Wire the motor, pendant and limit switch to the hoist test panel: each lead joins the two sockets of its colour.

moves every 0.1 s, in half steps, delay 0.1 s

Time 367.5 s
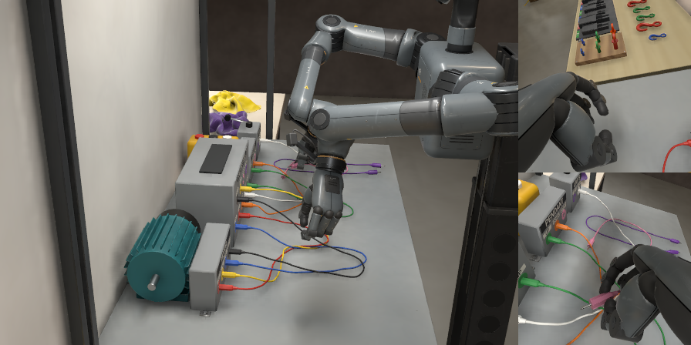C524 R531682668464593497535517592000t510536606i525554608m506545563r486543556e554597721 L528661542464593509481483597010t517472608i526435609m506456575r487459567e617588526

R437512426494530501500
R413514456494524501500
R412516484
R426514503498502502500
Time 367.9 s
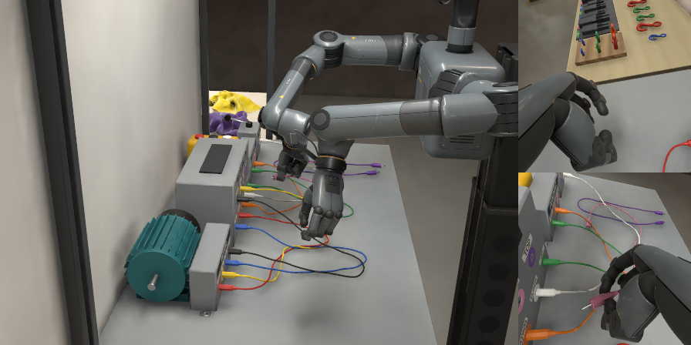C524 R517684656464593501551519584000t511536606i525554608m506545564r486543556e552603709 L528661542464593509481483597010t517472608i526435609m506456575r487459567e617588526

R447512509
R465510507
R480506504t511521489i498480485
Rt511517492i499483488m500500499
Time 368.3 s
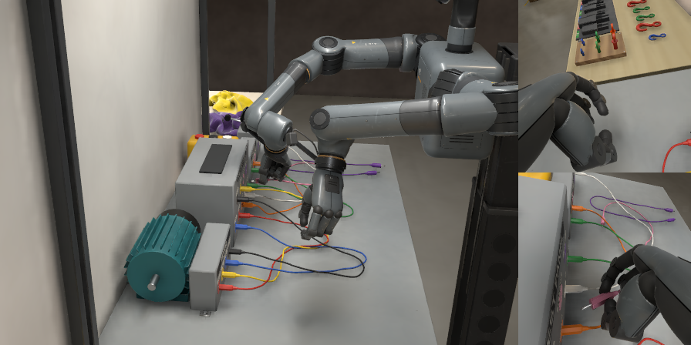C524 R507687657463593500551520584000t511536606i525554608m506545564r486543556e552606704 L528661542464593509481483597010t517472608i526435609m506456575r487459567e617588526

Rt510513494i499487491m500501498r500501499
Rt509510496i499489493
hold
Rm500499501r500499501
